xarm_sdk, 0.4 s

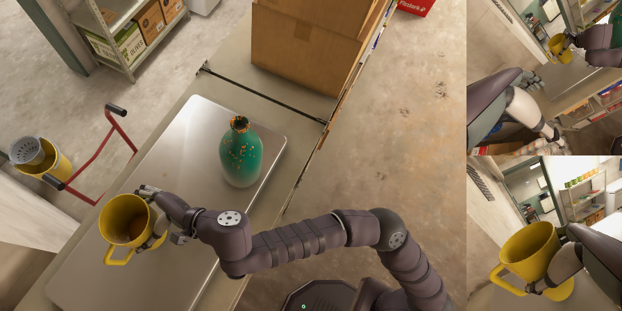R 813 49 1434, 56 66 -50, 78 -62 5, 94, tips 17 -10 141, 20 99 141, 3 99 141, -13 100 136, -28 95 121. L 456 195 1588, 0 0 -100, -100 0 0, 114, tips 15 24 137, 21 -109 141, 4 -109 140, -13 -110 136, -28 -111 118. Camera 522 43 2123, 24 -34 -91, -86 -51 -4
right.set_servo_cartesian([812.8, 48.7, 1434.4, 174.3, -59.6, 56.3])
right.set_gripper_position(702)
right.move_thumb(16.9, -10.3, 140.6)
right.move_index(20.1, 98.6, 140.6)
right.move_middle(3.3, 99.3, 140.9)
right.move_ring(-13.4, 99.6, 136.2)
right.move_little(-27.7, 94.7, 121.0)
left.set_servo_cartesian([456.4, 195.5, 1587.5, 179.9, 0.0, -90.0])
left.set_gripper_position(850)
left.move_thumb(15.1, 24.4, 137.4)
left.move_index(21.0, -109.2, 140.6)
left.move_middle(4.0, -109.3, 140.5)
left.move_ring(-12.5, -110.0, 135.9)
left.move_little(-28.1, -111.1, 118.1)

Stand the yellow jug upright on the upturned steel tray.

right.set_servo_cartesian([831.6, 57.2, 1400.1, 175.6, -60.2, 55.9])
right.set_gripper_position(594)
right.move_thumb(17.0, 33.6, 140.1)
right.move_index(20.1, 72.0, 139.2)
right.move_middle(3.9, 85.0, 139.3)
right.move_ring(-12.5, 93.4, 136.5)
left.set_servo_cartesian([455.9, 195.3, 1587.5, 179.9, 0.0, -90.0])
